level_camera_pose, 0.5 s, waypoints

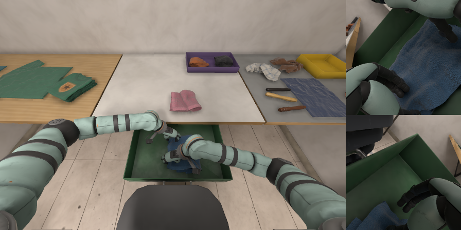R -7 595 144, 0 100 0, -100 0 2, 33, tips 13 17 104, 18 62 105, 3 62 105. L -5 595 259, 0 100 0, -100 0 1, 31, tips 13 -17 104, 18 -61 105, 4 -61 105. Base. Head 0 45. Camera 1328, 0 81 58, 100 0 0
R498649286500600500400500502033t500500500i500500500m500500500 L499649315500600500400500501031t500500500i500500500m500500500 B500500500 E500500

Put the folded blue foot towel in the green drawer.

R500652286500600500400500502032i500499500m500501499 L499652315500600500400500502032t500501500
